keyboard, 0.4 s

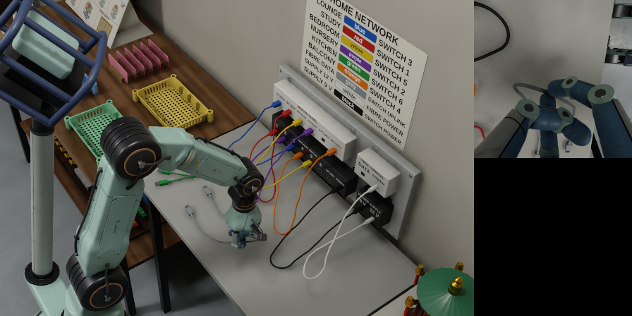R 22 1381 1091, -2 100 0, -100 -2 -2, 14, tips 0 28 102, 8 -2 141, -8 -2 141. Base. Camera 1465, 0 70 72, 100 -1 0

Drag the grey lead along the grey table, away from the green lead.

> d18 f53 s28 l4 x1
